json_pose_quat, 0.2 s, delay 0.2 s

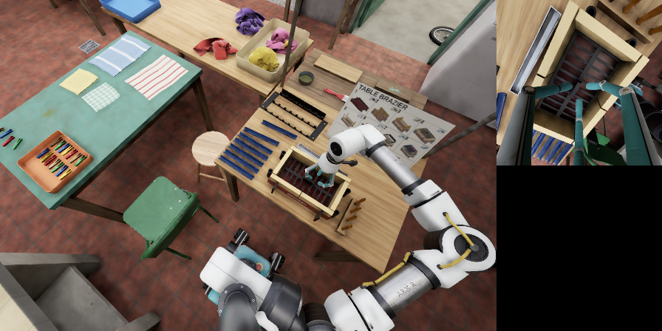R 530 -54 123, -1 0 -100, -100 3 1, 34, tips 0 -23 200, 20 12 199, -20 12 200. Base. Camera 105 28 970, 34 22 -91, 53 -85 0
{"arm": {"position": [0.530, -0.054, 0.123], "rotation": [0.004, 0.695, -0.719, -0.005], "gripper": 0.034, "thumb": [0.000, -0.023, 0.200], "index": [0.020, 0.012, 0.199], "middle": [-0.020, 0.012, 0.200]}, "base": [0.000, 0.000, 0.000]}

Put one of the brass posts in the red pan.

{"arm": {"position": [0.544, -0.162, 0.157], "rotation": [0.003, 0.738, -0.675, -0.002], "gripper": 0.033, "thumb": [0.000, -0.023, 0.199], "index": [0.020, 0.011, 0.199], "middle": [-0.021, 0.012, 0.199]}}
